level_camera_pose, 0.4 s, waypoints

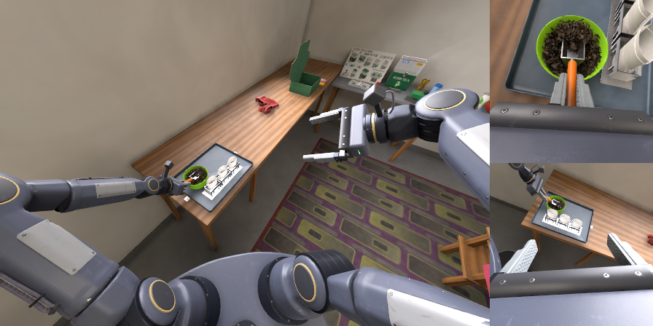R 185 284 336, -69 59 42, 27 -33 91, 110. L -267 653 433, 30 76 58, 89 0 -47, 13. Base. Camera 719, 1 76 65, 100 -2 0
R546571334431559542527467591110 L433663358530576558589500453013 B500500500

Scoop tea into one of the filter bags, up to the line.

L431663354539552576589500454000
